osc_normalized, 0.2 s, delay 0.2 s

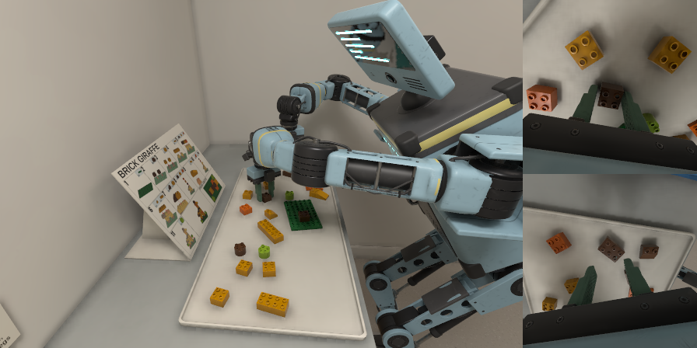R 477 -281 95, 1 0 -100, -93 -37 -1, 44. L 555 -85 23, -1 -1 -100, -78 -63 1, 39. Base. Camera 441 766 531, 13 -89 -44, -99 -12 -5

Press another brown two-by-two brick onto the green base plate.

[0.000, 0.000, 0.000, 0.000, 0.000, 0.000, 0.20, 0.000, 0.001, 0.034, 0.000, 0.000, 0.000, 0.63, 0.000, 0.000, 0.000]
